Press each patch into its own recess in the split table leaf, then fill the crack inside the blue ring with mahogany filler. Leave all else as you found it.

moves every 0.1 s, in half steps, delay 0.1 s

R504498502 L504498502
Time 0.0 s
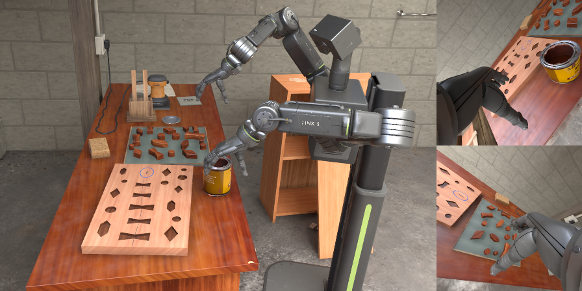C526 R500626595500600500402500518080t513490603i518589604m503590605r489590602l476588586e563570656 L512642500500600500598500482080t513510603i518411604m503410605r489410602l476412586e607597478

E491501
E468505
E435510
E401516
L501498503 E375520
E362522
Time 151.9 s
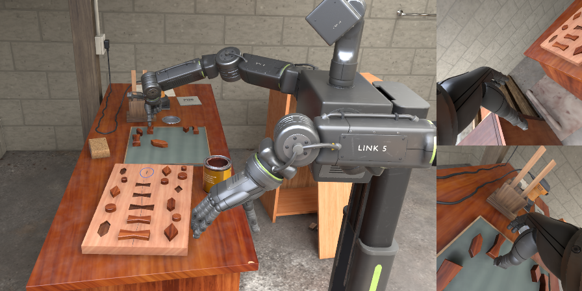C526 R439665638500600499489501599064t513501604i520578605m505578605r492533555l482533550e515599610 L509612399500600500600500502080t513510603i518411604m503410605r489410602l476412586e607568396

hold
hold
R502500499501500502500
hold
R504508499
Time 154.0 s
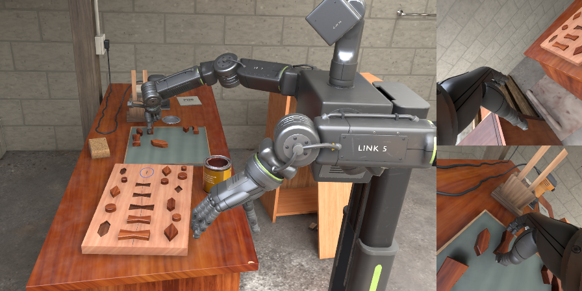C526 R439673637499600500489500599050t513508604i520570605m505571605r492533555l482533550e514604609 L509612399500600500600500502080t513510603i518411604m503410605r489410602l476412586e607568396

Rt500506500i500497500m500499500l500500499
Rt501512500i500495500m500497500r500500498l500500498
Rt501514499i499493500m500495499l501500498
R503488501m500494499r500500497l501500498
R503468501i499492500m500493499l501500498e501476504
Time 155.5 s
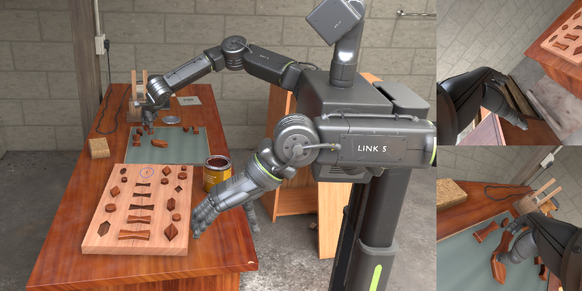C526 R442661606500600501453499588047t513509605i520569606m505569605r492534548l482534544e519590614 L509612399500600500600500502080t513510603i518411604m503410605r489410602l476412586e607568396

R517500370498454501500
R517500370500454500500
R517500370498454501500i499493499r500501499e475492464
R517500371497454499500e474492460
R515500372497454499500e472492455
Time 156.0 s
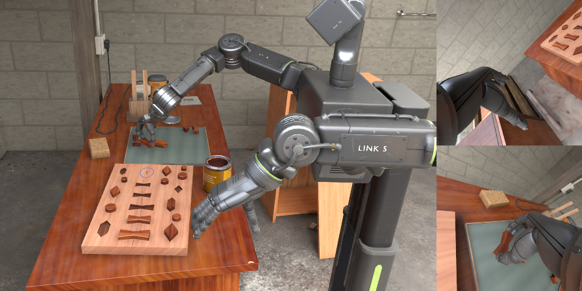C526 R445661578499600501426499567047t513509605i520569606m505569605r491535548l482535543e515587609 L509612399500600500600500502080t513510603i518411604m503410605r489410602l476412586e607568396

R515500372499456498500e471496453
R515500372500456500500e469500447
R516500374500456500500e470500445
R518502373498454501500e472502442
R518500373497454499500e472502438
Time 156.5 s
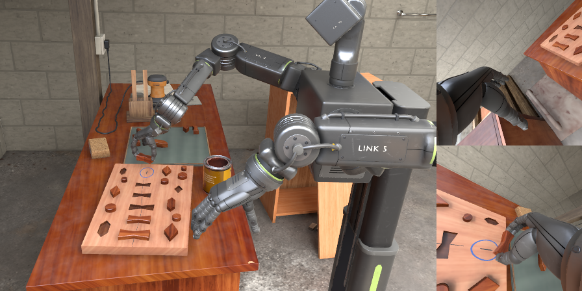C526 R448661550500600501408499539047t513509605i520569605m505569605r492536547l482535543e509586598 L509612399500600500600500502080t513510603i518411604m503410605r489410602l476412586e607568396

R516500374497454499500e474504437
R516498374498454501500e475506433
R516506385498460501500e478512436
R512520405498470501500e482516441
R509530434498480501500
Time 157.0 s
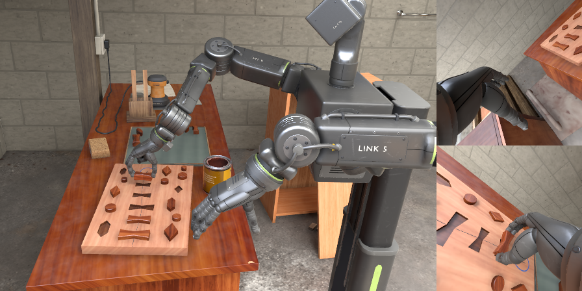C526 R451662520500600501400500504047t513509605i520569605m505569605r492536547l482535543e503587582 L509612399500600500600500502080t513510603i518411604m503410605r489410602l476412586e607568396

R505534460
R506528481
R504516492
hold
hold
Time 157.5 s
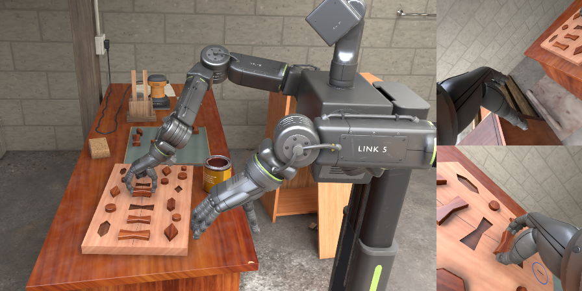C526 R452668513500600500400500498047t513509605i520569605m505569605r492536547l482535543e501591577 L509612399500600500600500502080t513510603i518411604m503410605r489410602l476412586e607568396

hold
R497500510500502500500
R495500516
R494502515
R497502510500502500500
R501504504
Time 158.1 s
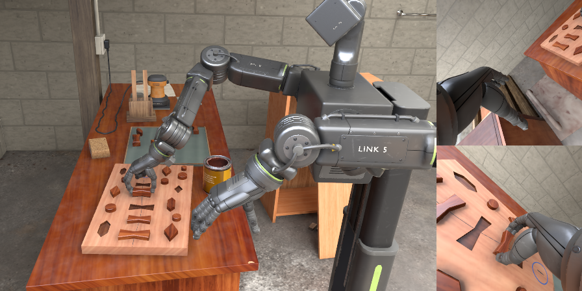C526 R451668514500600500400500499047t513509605i520569605m505569605r492536547l482535543e501591578 L509612399500600500600500502080t513510603i518411604m503410605r489410602l476412586e607568396

R503506501
R503506501
R501506502
hold
hold
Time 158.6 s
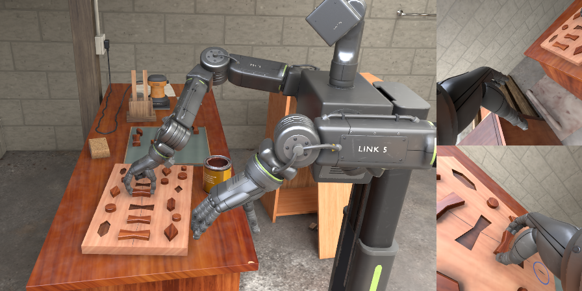C526 R451669514500600500400500499047t513509605i520569605m505569605r492536547l482535543e501592578 L509612399500600500600500502080t513510603i518411604m503410605r489410602l476412586e607568396

R503500503
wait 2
R503502501
R503506501
R503508501
hold
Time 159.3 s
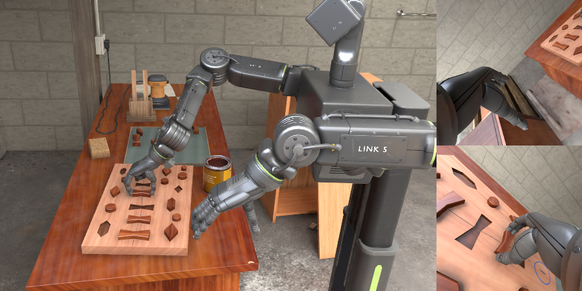C526 R451671514500600500400500499047t513509605i520569605m505569605r492536547l482535543e501593578 L509612399500600500600500502080t513510603i518411604m503410605r489410602l476412586e607568396

hold
R503500501t501510499i500495500m499496499
Rt500503500i500498500m500498500
Rt500499500i500501500m500501500
R501498504t500499500i500501500
Rt500498500i500502500m500502500
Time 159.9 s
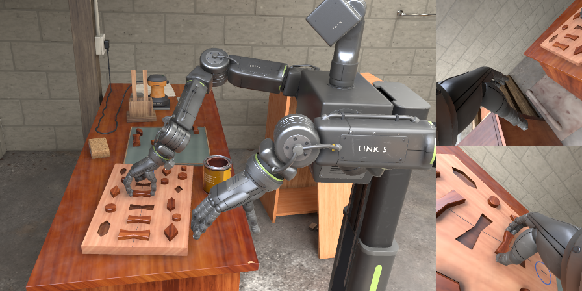C526 R451671514500600500400500499050t512507605i520570605m505570605r492536547l482535543e501593578 L509612399500600500600500502080t513510603i518411604m503410605r489410602l476412586e607568396

Rt500498500i500502500m500503500
Rt500496500i500504500m500504500
Rt500497500
Rr500500503l500498502
Rr500499503l500498504
